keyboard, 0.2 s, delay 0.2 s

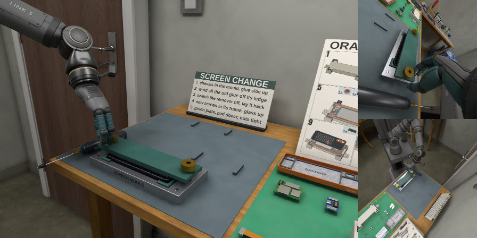R -163 231 510, 0 100 0, 53 0 -85, 31, tips 13 18 104, 20 63 105, 6 62 106. Base. Camera 286, 1 34 94, 100 -2 0

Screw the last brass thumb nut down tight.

> d1 w12 q6 x2
